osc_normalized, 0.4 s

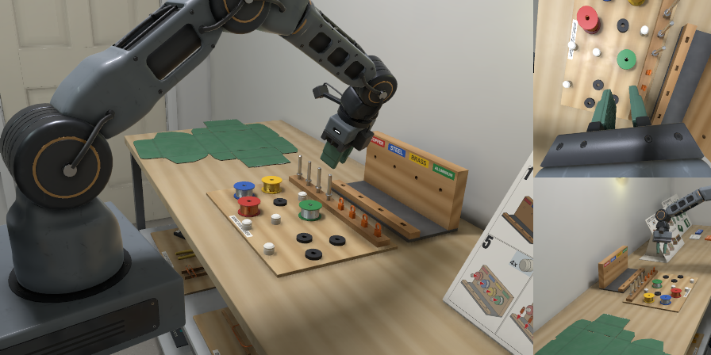R 613 84 980, -2 43 -90, 97 25 9, 24. Base. Camera -59 -633 1314, 53 76 -37, 82 -57 2

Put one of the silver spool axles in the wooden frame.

[0.327, 0.395, -0.146, 0.109, 0.099, -0.418, 0.49, 0.000, 0.000, 0.000]
